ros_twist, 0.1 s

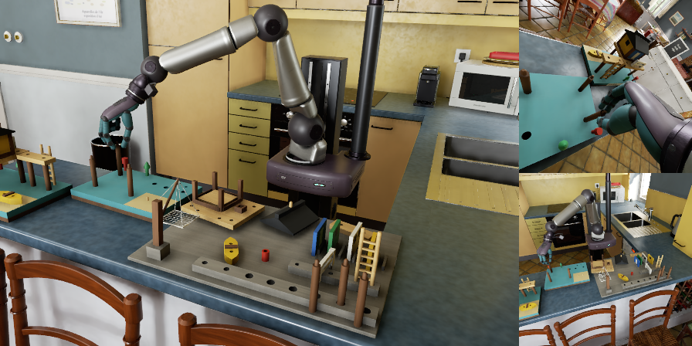R 432 -443 125, 0 -3 -100, 74 -67 2, 14, tips 15 32 124, 24 61 126, 6 61 126, -10 41 62, -21 40 56. Base. Camera 1315 393 496, -85 -37 -36, -41 91 3

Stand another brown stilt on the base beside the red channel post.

twist: {linear: {x: 0.000, y: 0.000, z: 0.000}, angular: {x: 0.00, y: 0.00, z: 0.00}}
gripper: {position: 0.005}
thumb: {thumb_x: -0.001, thumb_y: 0.020, thumb_z: -0.002}
index: {index_x: 0.001, index_y: -0.020, index_z: -0.005}
middle: {middle_x: 0.000, middle_y: 0.000, middle_z: 0.000}
ring: {ring_x: 0.000, ring_y: 0.000, ring_z: 0.000}
little: {little_x: 0.000, little_y: 0.000, little_z: 0.000}
cmd_vel: {linear: {x: 0.000, y: 0.000}, angular: {z: 0.00}}
